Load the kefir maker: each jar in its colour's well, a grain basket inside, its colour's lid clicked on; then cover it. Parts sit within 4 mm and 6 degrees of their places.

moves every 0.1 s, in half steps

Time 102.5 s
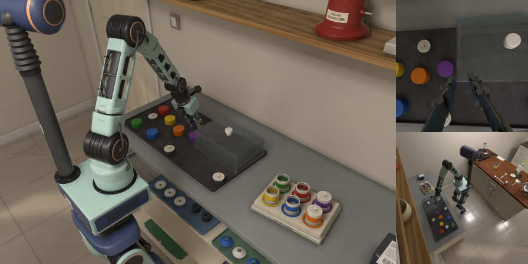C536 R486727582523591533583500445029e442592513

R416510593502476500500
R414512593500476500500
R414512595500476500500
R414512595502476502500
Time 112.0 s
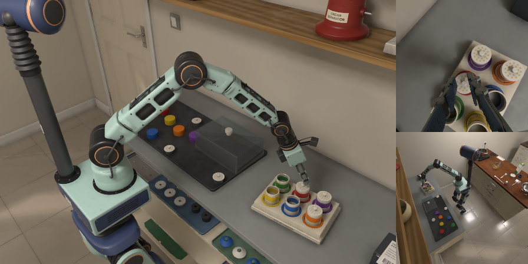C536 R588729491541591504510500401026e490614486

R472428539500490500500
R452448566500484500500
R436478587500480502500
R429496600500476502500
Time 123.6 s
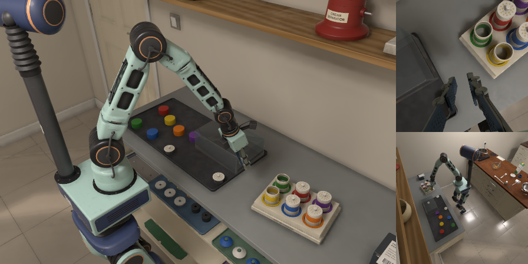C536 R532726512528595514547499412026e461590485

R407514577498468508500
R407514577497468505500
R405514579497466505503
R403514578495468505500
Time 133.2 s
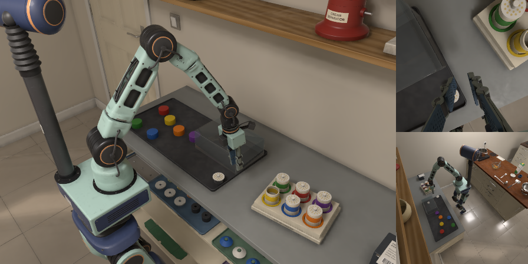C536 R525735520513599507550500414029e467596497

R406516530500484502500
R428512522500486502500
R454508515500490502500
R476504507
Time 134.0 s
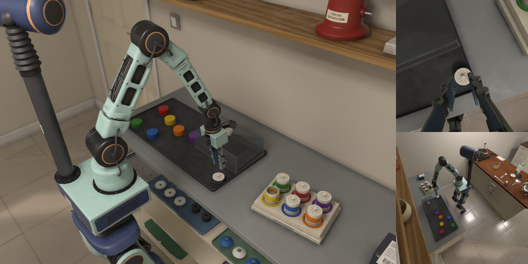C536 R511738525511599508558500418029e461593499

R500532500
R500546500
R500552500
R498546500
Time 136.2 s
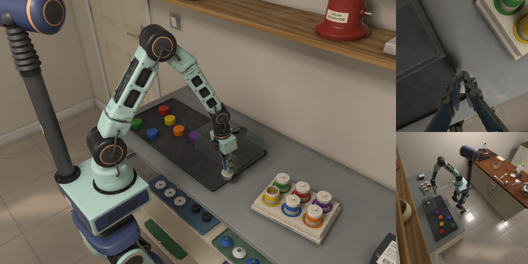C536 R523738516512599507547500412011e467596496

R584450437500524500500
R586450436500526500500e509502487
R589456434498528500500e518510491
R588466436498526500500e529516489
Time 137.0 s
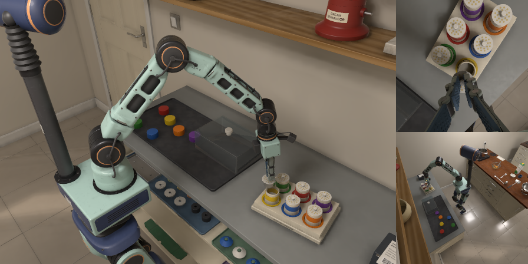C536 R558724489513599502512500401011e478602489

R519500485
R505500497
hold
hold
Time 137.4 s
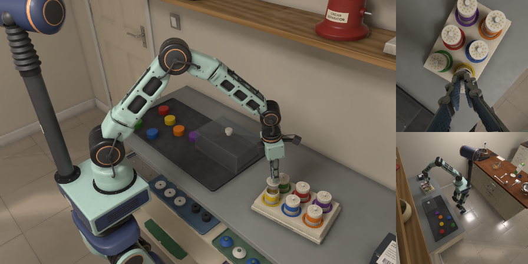C536 R560724487514599502510500400011e480603488

R500516500
R502532500
R502538500
R500538500
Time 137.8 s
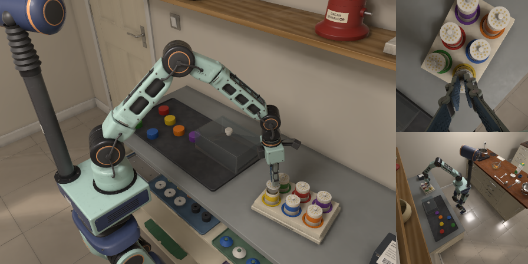C536 R561730487513599502510500400011e482606489

R500534500
R498530500
R500518500
hold
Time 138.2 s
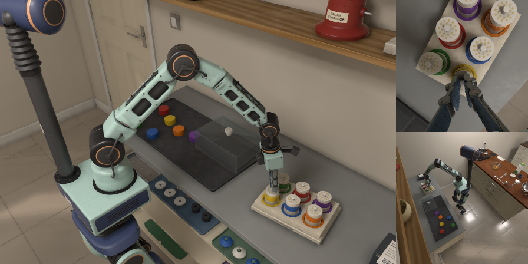C536 R561736487514599502510500400011e485609489

hold
R500500502500500500515
hold
hold
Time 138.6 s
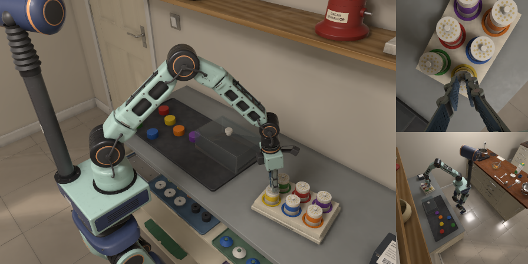C536 R561736487514599502510500400021e485609489

hold
hold
hold
R500480500
R497458504
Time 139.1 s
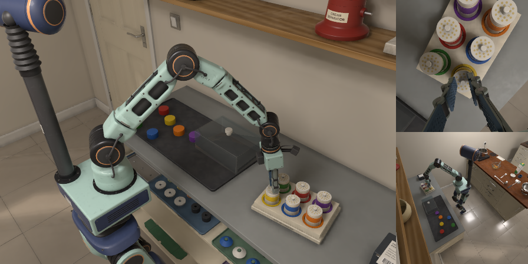C536 R561734487514599502510500400026e484608489

R486440520500502498503
R471436541500504498507
R452456568501504496500
R439482590501506494505
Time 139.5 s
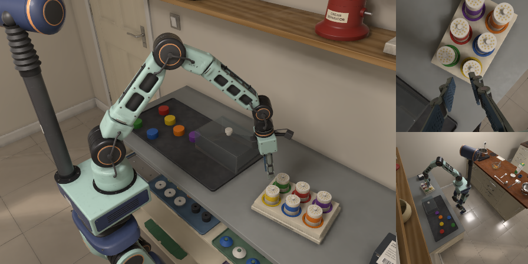C536 R554722496516599502507501400033e474599492

R434498597499506494500
R434500597499506494505
R431502598501506494500
R431502598501506494505
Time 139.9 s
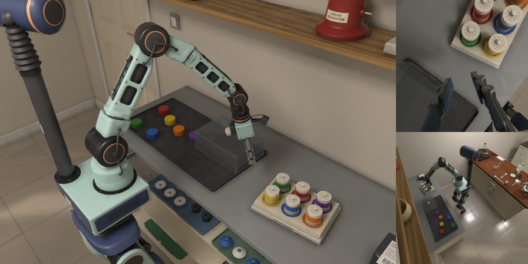C536 R540722518522598501503501400043e461595502

R431502598499506496500
R433502599499506496505
R433502599501508494500
R431502598501508494505
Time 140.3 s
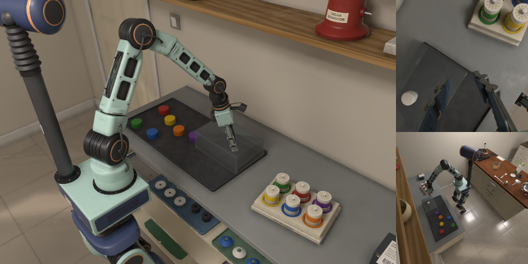C536 R525722540526596500497500400052e448595514

R429504598499506494500
R434506597499506494505
R433506601499506494500
R432508596499506494505
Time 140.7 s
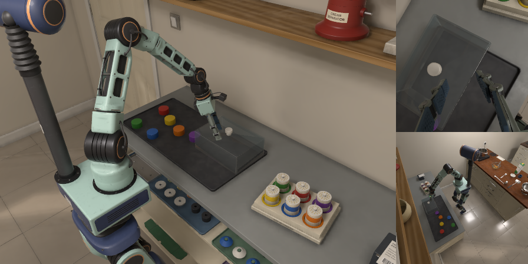C536 R511723562531595497492500400062e435599526

R431510598500506492500
R431512598500506492505
R431514598499506494500
R434516597501506494504
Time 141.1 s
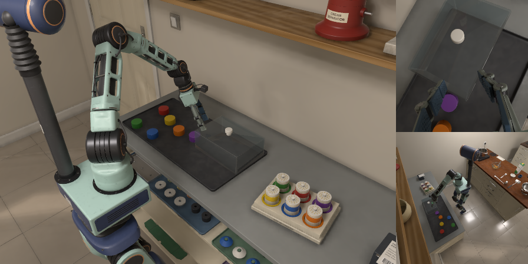C536 R495726584536593495487499401071e421607538

R439518590501506494500
R445522579499504496500
R463528552501502496500
R485532524502502498500
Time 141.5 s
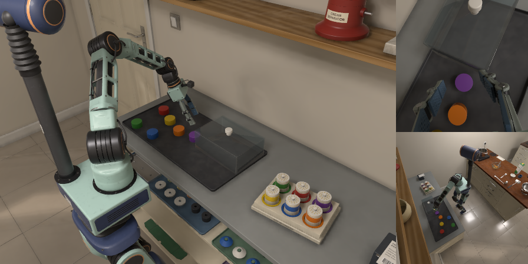C536 R484731601540591492483499401075e413618546

R496522507
hold
hold
hold
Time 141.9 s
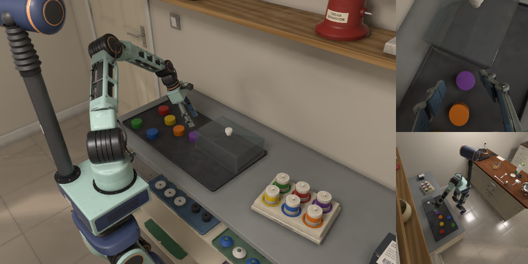C536 R484734602540591493483500401075e413620547

R500518498
R500538498
R502556500
R502564500
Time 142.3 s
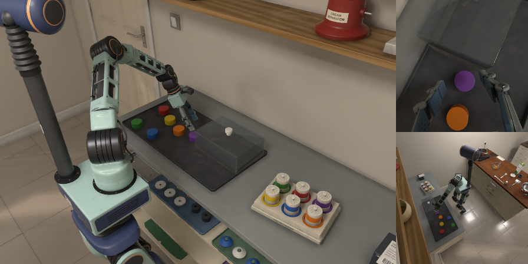C536 R484741602540591493483500401075e414624550

R502566500
R502558500500500500500
R500548500
R498536500
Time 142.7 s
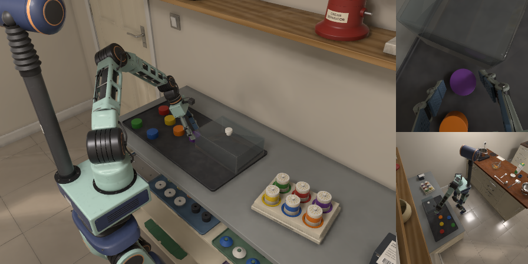C536 R484754602540591493483499401075e415633554

R500520500
R500506500
hold
R500498500500500500472
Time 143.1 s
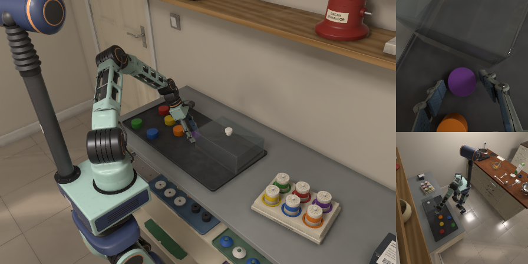C536 R484756602540591493483500401075e415634555

hold
hold
hold
hold
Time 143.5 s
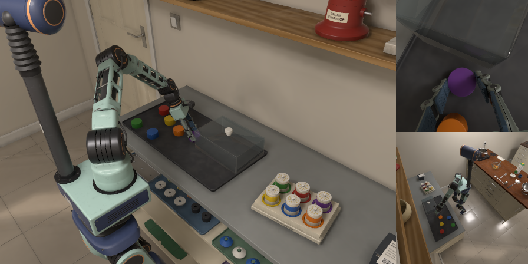C536 R484756602540591493483500401057e415634555

hold
hold
hold
R500478500
R500452500
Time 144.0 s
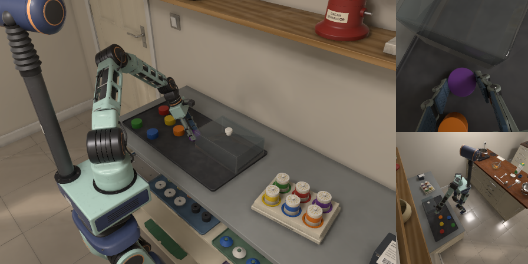C536 R484753602540591493483500401057e415633554

R500428500
R500416498
R508408491
R518408479498498500500
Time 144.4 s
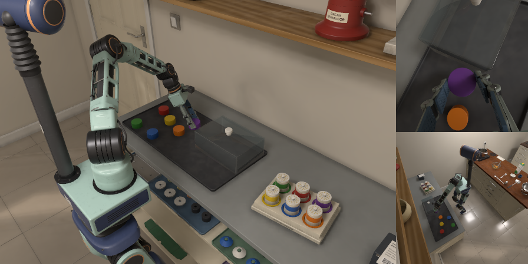C536 R485734600540591493483500401057e414622548

R538416461498498498500
R558428442498498498500
R574446427498496498500
R584462415499496496500
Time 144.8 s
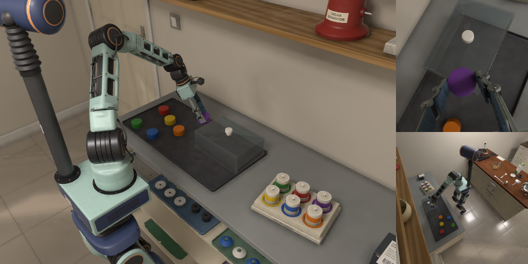C536 R499720586542591494486500401057e418608539

R585478411499494496500
R587486409499494496500
R590494408499496496500
R589502410499496496500
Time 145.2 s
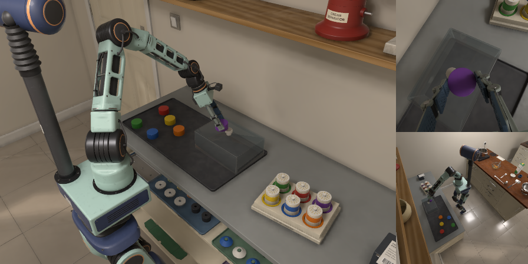C536 R518717566544589496490500400057e428601531

R587504409499494496500
R588504407501494496500
R587506409501494496500
R587506409499496496500
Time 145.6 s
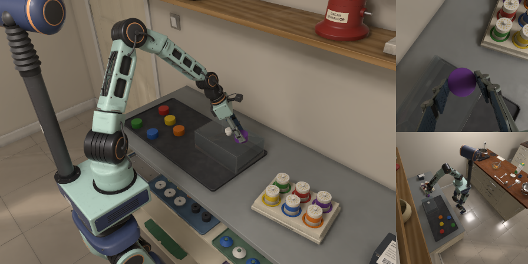C536 R537719545547588497495500400057e442599524

R587506409499496496500
R588506407501494496500
R590506408501494496500
R590506408501494496500
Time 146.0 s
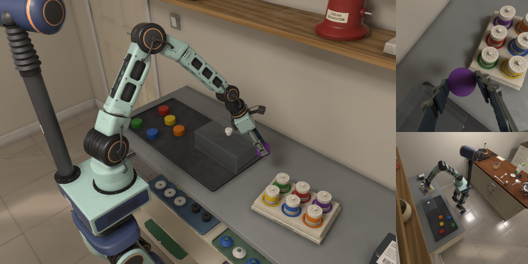C536 R557720525549587499499500400057e458598513

R587506409501494496500
R588506407501494494500
R588506407501494494500
R588508407501496496500
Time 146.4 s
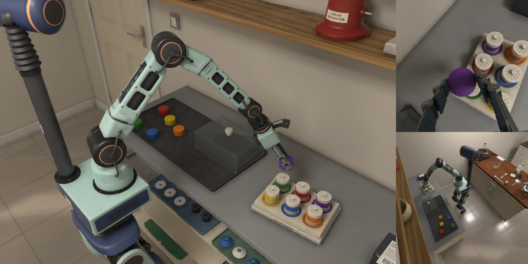C536 R576722504552586502504500400057e474601497

R588508407501496496500
R588508407501494496500
R583508411501494494500
R575508419501496494500
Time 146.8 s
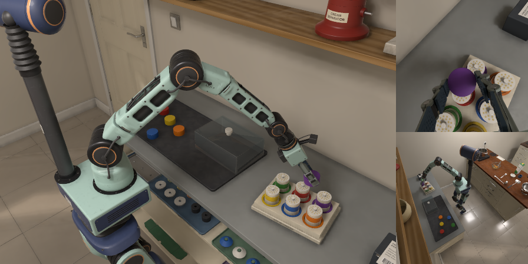C536 R595724484554584504508500400057e487609477

R557506438501496496500
R539504459
R518502481
hold
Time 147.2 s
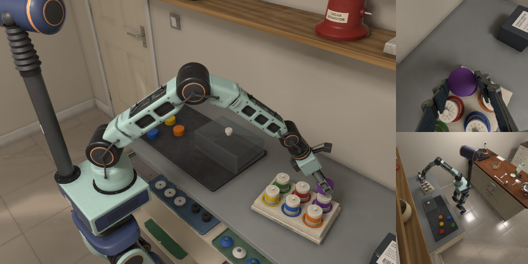C536 R602725477554584505509500400057e492615468

R500500502
hold
R500502500
R498514500
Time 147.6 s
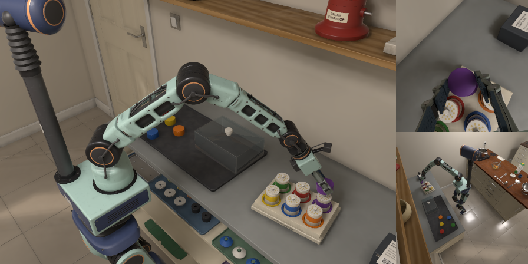C536 R602725477555584505509500400057e492615468

R498526500
R498532502
R498530502
R500526500
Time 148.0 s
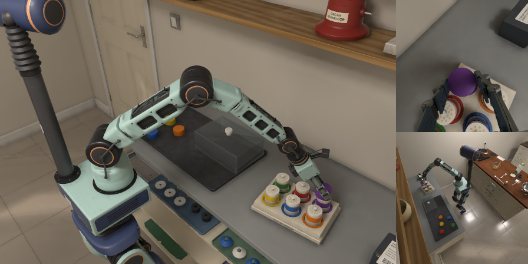C536 R601732477554584505509500400057e494618469

R502520500
R508510500
R510504500
R508504502499500506500
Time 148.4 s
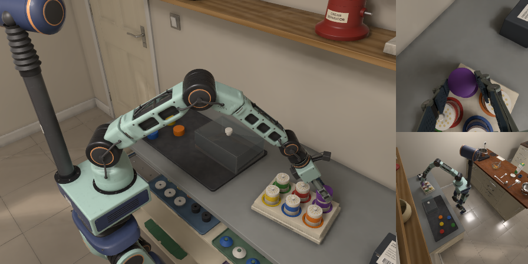C536 R603734477554584505509500400057e496621469

R506506501498500512500
R506508501499500514500
R504512501499500516500
R502516498499500514500
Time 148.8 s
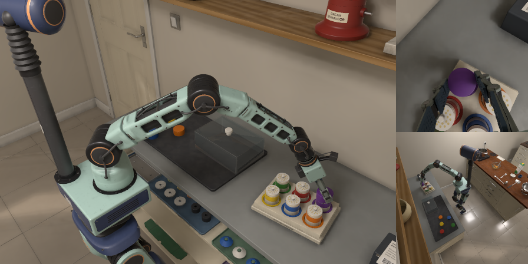C536 R604736477544590504509500400057e499625469

R500522500500500512500
R498528500
R498536500
R496536499
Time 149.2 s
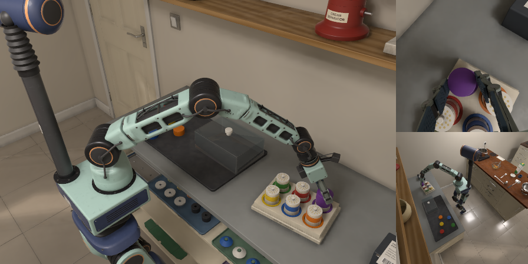C536 R604738477542591504509500400057e501628469

hold
R496522499
R496512499
R496500499
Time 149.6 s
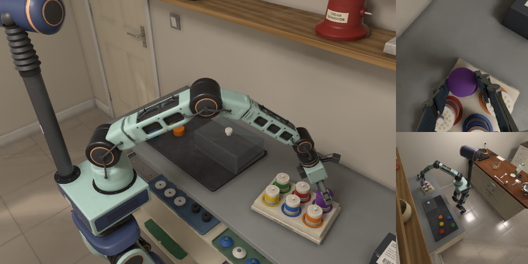C536 R604738477541591504509500400057e501628469

R496490499
R498488500
hold
hold
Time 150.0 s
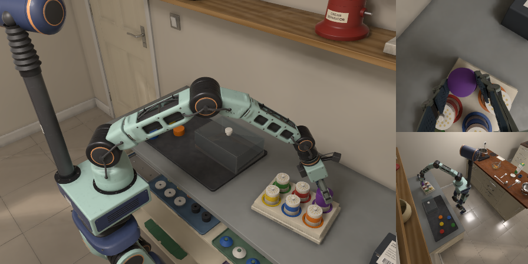C536 R604737477540591504509500400057e500628469

hold
R500502500
R500506500500500500512
hold
R500500500
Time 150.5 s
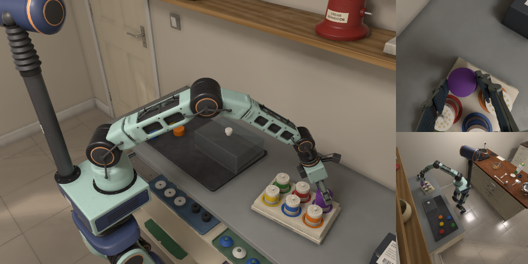C536 R604738477540591504509500400064e501628469

hold
hold
hold
hold
R500478500
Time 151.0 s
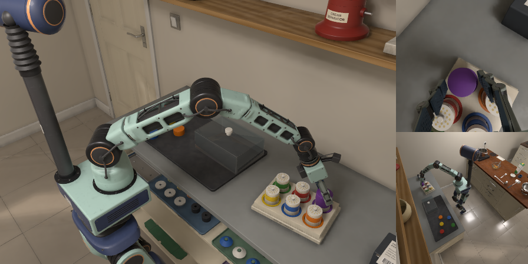C536 R604738477540591504509500400069e501628469

R498454502
R490430508500498502500
R480422520500494502500
R456436546500488502500
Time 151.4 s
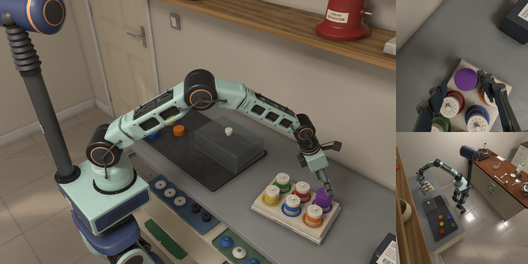C536 R602724479540592505511500401069e496620470

R431462568500482502500
R418484582500478502500
R412498584500476502500
R409504586500476502500
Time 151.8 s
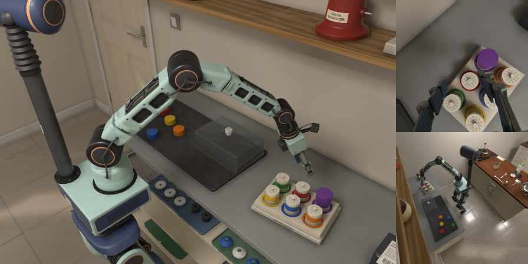C536 R585719496538592511527500404069e486607474

R409504588500476502503
R411504588500476502500
R411506588499474504500
R409504588499474504500
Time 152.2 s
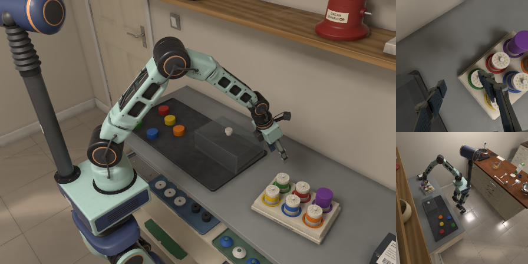C536 R568720513536592516542500409072e477600479

R409504588500476502500
R409504590500476502500
R411504588500476502500
R411504586499476504500
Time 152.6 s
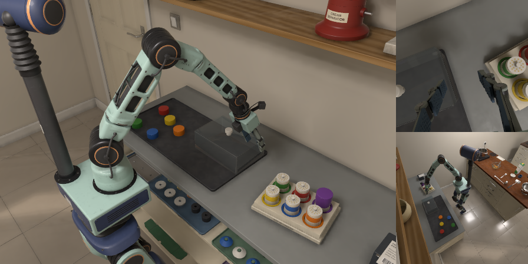C536 R545720535531592523560499420072e470595486

R409504586499476504500
R409504588500476502500
R409504588500476502500
R409506588500476502500
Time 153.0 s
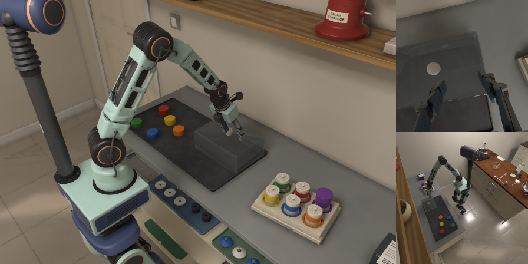C536 R526721555525593527574500432072e464593493

R411506586500476502503
R409506588500474502500
R409508588500474502500
R411512586500476502500
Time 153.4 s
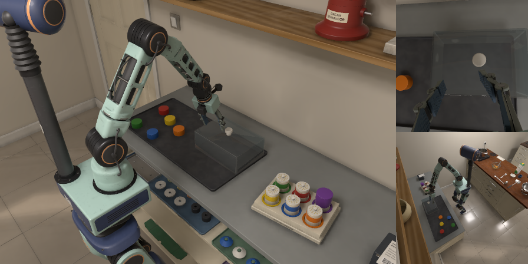C536 R506723574519593530585500447075e459594502

R409516586500476502500
R411520586500476500500
R412528584500476500500e491526553
R412536584500478502500
